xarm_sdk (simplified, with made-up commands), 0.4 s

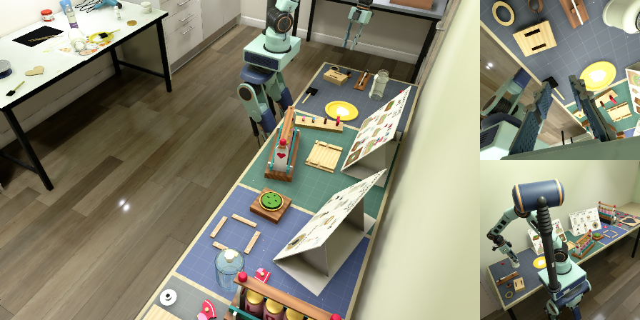R 348 239 257, -7 -30 -95, 96 -26 1, 37. Base. Camera 722 -1629 1141, -35 62 -70, 87 49 1
arm.set_servo_cartesian([347.7, 238.6, 256.9, 179.6, 17.7, 74.5])
arm.set_gripper_position(231)
base.move(0.0, 0.0, 0.0)

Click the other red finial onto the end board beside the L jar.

arm.set_servo_cartesian([387.9, 248.5, 249.9, 179.5, 17.7, 86.7])
base.move(0.0, -0.1, 0.0)
